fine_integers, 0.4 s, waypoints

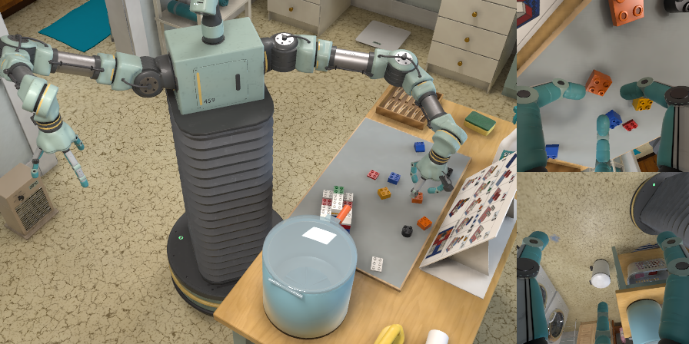R 321 -476 340, 0 0 -100, 0 100 0, 142, tips 0 -82 147, 71 41 147, -71 41 147. L 455 545 63, -8 -16 -98, 55 -83 9, 48, tips 0 32 132, 28 -16 133, -28 -16 132. Base. Camera 1474 -262 1426, -66 18 -73, 28 96 -1
32126,-47619,33974,-18,-31401,-46,14210,0,-8183,14668,7073,4073,14675,-7075,4073,14674,45549,54490,6259,28808,8629,-1778,4767,0,3181,13215,2754,-1609,13262,-2764,-1571,13242,0,0,0

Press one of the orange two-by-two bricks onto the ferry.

32076,-47650,33964,-17,-31402,-44,14210,0,-8180,14669,7073,4070,14675,-7073,4070,14675,45749,55376,5875,28781,8861,-1770,4741,0,3262,13289,2784,-1616,13274,-2747,-1590,13248,-3,-11,0
